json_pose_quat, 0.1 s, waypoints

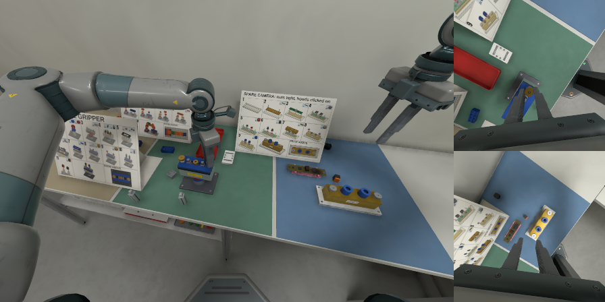R 499 -441 306, 0 0 -100, -97 -23 0, 34. L 525 66 155, 0 0 -100, -90 -43 0, 24. Base. Head 0 46. Camera 136 -2 613, 69 0 -72, 0 -100 0
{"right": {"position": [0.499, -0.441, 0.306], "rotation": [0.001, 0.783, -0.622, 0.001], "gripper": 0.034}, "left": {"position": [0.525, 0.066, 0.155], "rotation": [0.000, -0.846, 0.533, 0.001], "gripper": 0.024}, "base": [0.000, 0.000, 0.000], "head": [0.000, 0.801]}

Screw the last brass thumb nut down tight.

{"right": {"position": [0.500, -0.441, 0.307]}, "left": {"position": [0.524, 0.066, 0.155], "rotation": [0.001, -0.846, 0.534, 0.001], "gripper": 0.038}, "head": [-0.012, 0.804]}
